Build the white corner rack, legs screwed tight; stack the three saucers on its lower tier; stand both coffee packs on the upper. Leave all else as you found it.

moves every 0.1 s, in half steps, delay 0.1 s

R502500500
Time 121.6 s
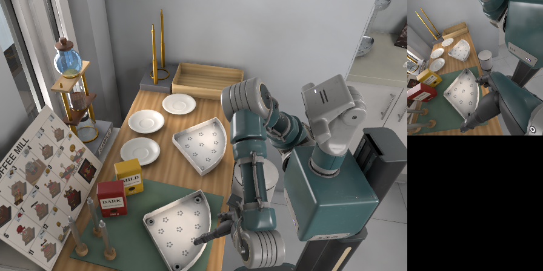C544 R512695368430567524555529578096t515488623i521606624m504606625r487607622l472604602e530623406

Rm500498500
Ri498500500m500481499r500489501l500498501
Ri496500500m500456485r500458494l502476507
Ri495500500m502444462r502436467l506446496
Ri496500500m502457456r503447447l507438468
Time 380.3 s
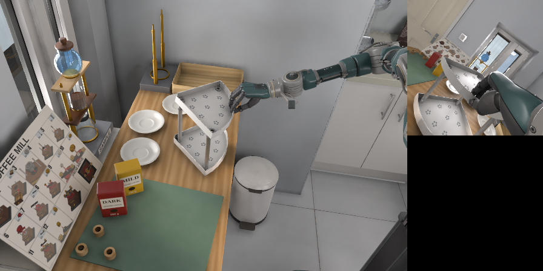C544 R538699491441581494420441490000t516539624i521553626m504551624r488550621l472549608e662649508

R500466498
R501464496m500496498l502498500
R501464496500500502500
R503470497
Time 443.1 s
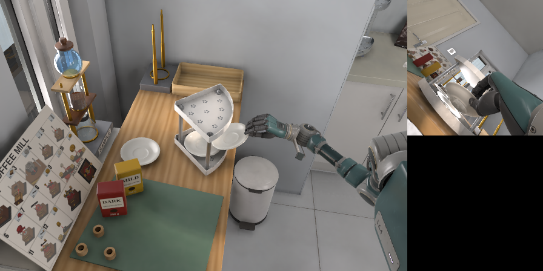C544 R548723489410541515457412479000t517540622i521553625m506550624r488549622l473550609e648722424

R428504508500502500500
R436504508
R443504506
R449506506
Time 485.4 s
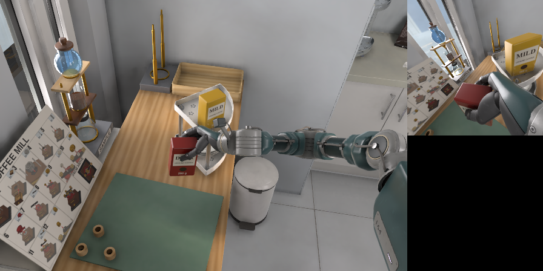C544 R498689435423561482479503598046t515514624i521575625m504575625r487575621l472574609e602699457

R598406537501492488500e560428563
R593406546503494486500e559428552
R592414559503498486500
R593428573503502486500
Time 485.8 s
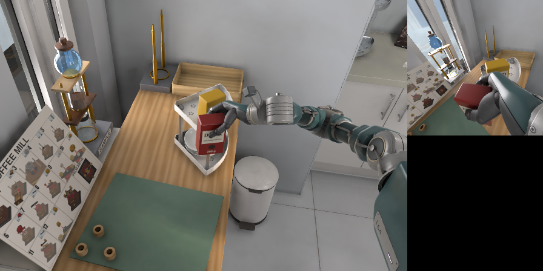C544 R517672444429568480476503597046t515514624i521575625m504575625r487575621l472574609e614686467

R592440585501504488500
R587450594501504490500
R581456603500506494500
R568462614500506500500
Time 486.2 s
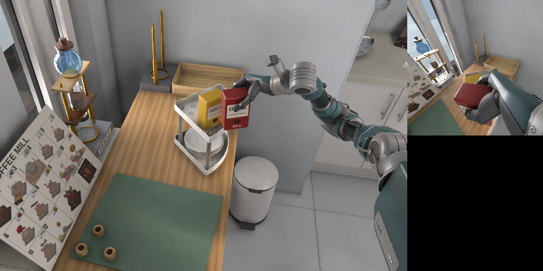C544 R534661463434573483478503598046t515514624i521575625m504575625r487575621l472574609e622688466

R549470622499506506500
R519486627498506510500
R489498625498506514500e504512493
R455514619500504515500
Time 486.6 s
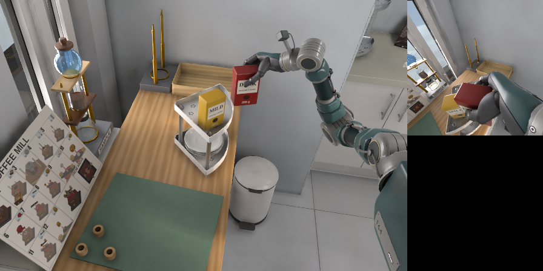C544 R539657485430570484481504598046t515514624i521575625m504575625r487575621l472574609e623692464

R434528607501502513500
R424544586502502509500
R430552563505500505500
R451556537
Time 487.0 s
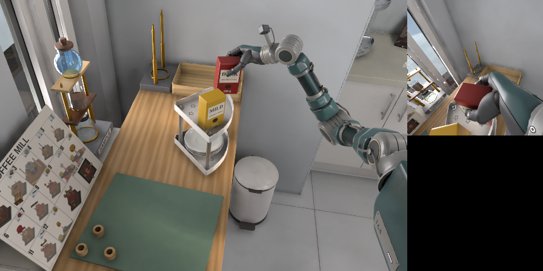C544 R524665505425565484481501598046t515514624i521575625m504575625r487575621l472574609e620692464

R475550518504500501500
R492532506
hold
hold
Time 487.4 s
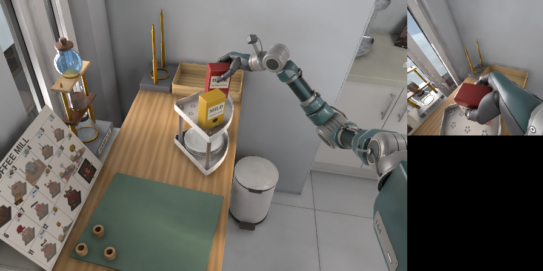C544 R520672508425565485480500598046t515514624i521575625m504575625r487575621l472574609e620695463

R502498499
hold
R500504498
R500516498
R500528498e508512492
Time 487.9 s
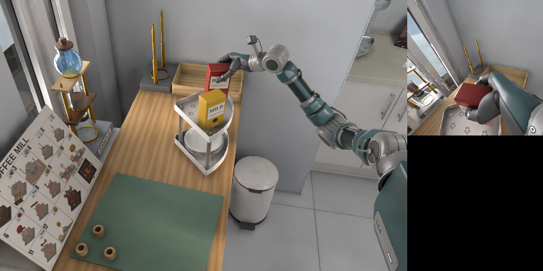C544 R520673508425565485480500598046t515514624i521575625m504575625r487575621l472574609e620695463

R500530498e511512490
R502520499
hold
hold
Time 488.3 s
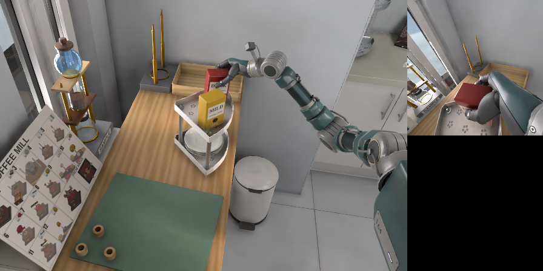C544 R519679509425565485480500598046t515514624i521575625m504575625r487575621l472574609e622697461

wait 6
R503498497m501496498r501499500l500499500
R503502497
R503506497
R503508497
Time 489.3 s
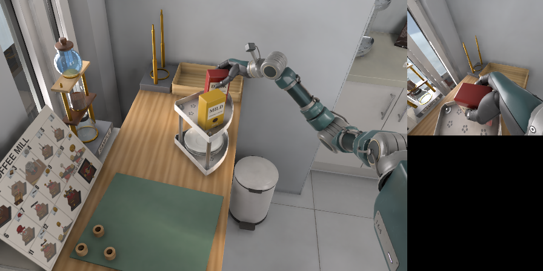C544 R519679508425565485480500598046t515514624i521574625m505575625r488575621l472574609e622698461

R503508497
R503508497
R502508499
R502510499
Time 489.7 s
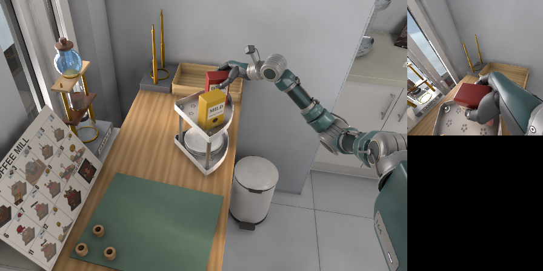C544 R519681508425564485480500598046t515514624i521574625m505575624r488575621l472574609e622699460

R503496497
hold
R500496498
hold
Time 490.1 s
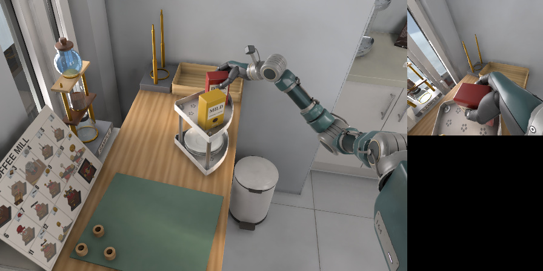C544 R519681508425565485480500598046t515514624i521574625m505575624r488575621l472574609e622699460

Rm499497500l501499500
hold
Rt500509499i499496500m500498500
Rt500503500i500499500m501499500r499500500
Rt500499500i500501500m501500500r500501500l499501500
Rt500499500m500501500r500502500l499502500
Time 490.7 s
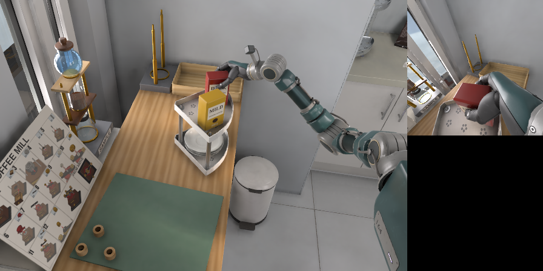C544 R519681508425565485480500598047t515513625i521575625m505575625r488575621l473574609e622699460

Rt500498500i500502500m500502500r501503500l499503500
Rt500498500i500503500m500503500r500503500l500503500
Rt500495500i500507500m500507500r500507500l500507500
Rt500494500i500510500m500510500r500510500l501511500
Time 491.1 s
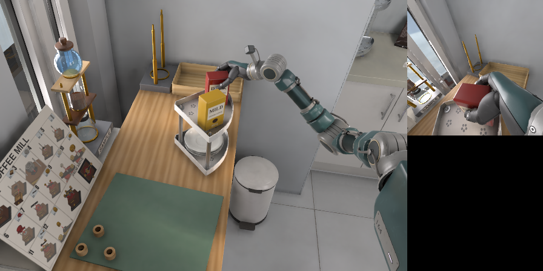C544 R519681508425565485480500598051t515511625i521577625m505577625r488578621l472576609e622699460

Rt500496500r500509500
Ri500505500l501505500
Rm499502500r499502500
Rl500501500
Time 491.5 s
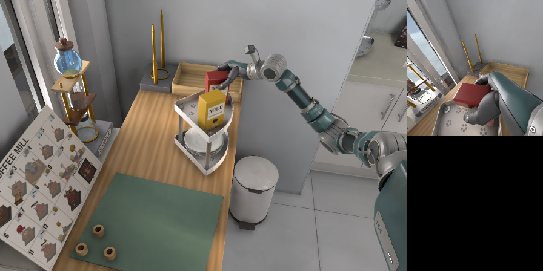C544 R519681508425565485480500598066t515506625i521587625m504587625r488588621l473587609e622699460

R505496497l500502500
R524476502500498502500
R546452506l500501500
R565430510
R576418511
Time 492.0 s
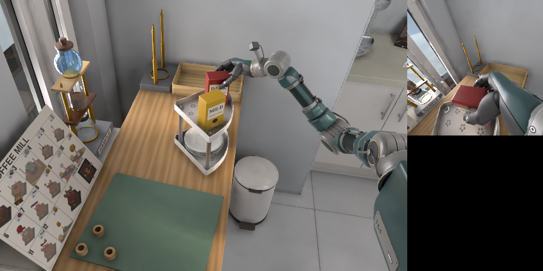C544 R523677509425564484480500598066t515506625i521587625m504587625r487588621l473590609e623698460

R583418513
R589424514
R595438514
R597450514
